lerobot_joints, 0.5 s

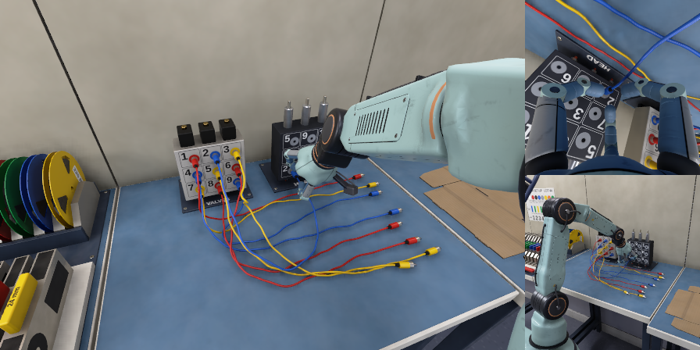R joints 10 0 110 17 23 -118, 537 -73 76, 58 -2 -81, -6 100 -6, 32, tips 0 -21 133, 19 11 133, -26 11 134. Torso joints 107. Base. Head -18 38. Camera 76 183 488, 75 -24 -62, -31 -95 0
{"j1.pos": 10.5, "j2.pos": -0.3, "j3.pos": 110.0, "j4.pos": 17.1, "j5.pos": 23.4, "j6.pos": -117.6, "grip.pos": 22, "thumb_x.pos": 0.0, "thumb_y.pos": -21.3, "thumb_z.pos": 133.0, "index_x.pos": 18.8, "index_y.pos": 11.0, "index_z.pos": 132.7, "middle_x.pos": -26.1, "middle_y.pos": 10.8, "middle_z.pos": 134.5, "t1.pos": 107.2, "forward.pos": 0.0, "left.pos": 0.0, "turn_left.pos": 0.0, "pan.pos": -18.0, "tilt.pos": 38.0}

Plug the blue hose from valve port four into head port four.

{"j1.pos": 15.8, "j2.pos": -0.9, "j3.pos": 107.0, "j4.pos": 2.2, "j5.pos": 37.7, "j6.pos": -79.1, "grip.pos": 19, "thumb_x.pos": 0.0, "thumb_y.pos": -21.2, "thumb_z.pos": 132.9, "index_x.pos": 18.1, "index_y.pos": 10.4, "index_z.pos": 133.0, "middle_x.pos": -19.1, "middle_y.pos": 10.8, "middle_z.pos": 132.4, "t1.pos": 107.1, "forward.pos": 0.1, "left.pos": 0.0, "turn_left.pos": 0.0, "pan.pos": -17.9, "tilt.pos": 38.1}
